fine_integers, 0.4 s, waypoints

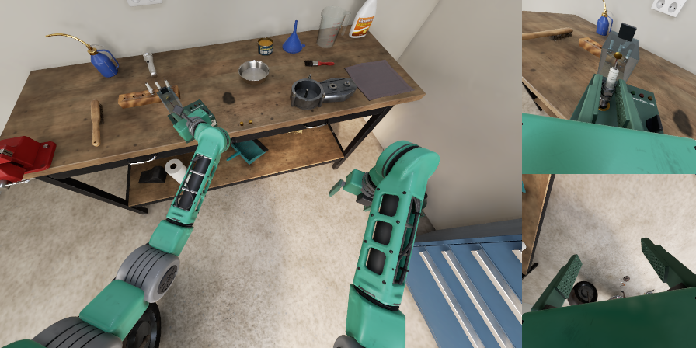R 525 -161 949, 0 0 -100, 0 -100 0, 104. L 554 519 1001, 31 93 -21, 95 -31 0, 23. Camera 254 26 1497, 38 18 -91, 44 -90 0
52528,-16087,94867,31410,5,5,10400,55372,51927,100052,-16181,-11699,-13101,2261

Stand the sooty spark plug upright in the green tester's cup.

52542,-16085,94874,31411,9,6,10400,55338,51817,99597,-15437,-11177,-13674,14
